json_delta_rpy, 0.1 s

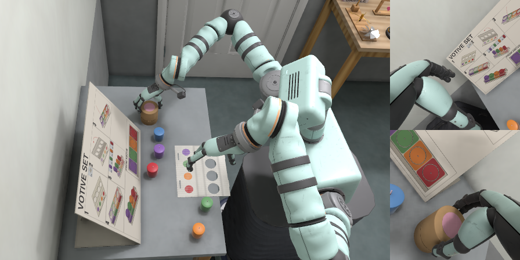R 544 -300 866, 0 0 -100, 99 13 0, 62, tips 13 1 105, 20 75 105, 5 75 105. L 434 129 1194, 0 0 -100, -100 0 0, 81, tips 13 10 103, 18 -89 104, 3 -90 105. Camera 610 512 1881, -18 -56 -81, -98 14 12

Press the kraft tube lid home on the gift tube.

{"right": {"position": {"x": 0.0, "y": -0.1, "z": 2.6}, "grip": 0.83, "thumb": {"thumb_x": 0.0, "thumb_y": -1.2, "thumb_z": 0.0}, "index": {"index_x": 0.0, "index_y": 1.3, "index_z": 0.0}, "middle": {"middle_x": 0.0, "middle_y": 1.3, "middle_z": 0.0}}}
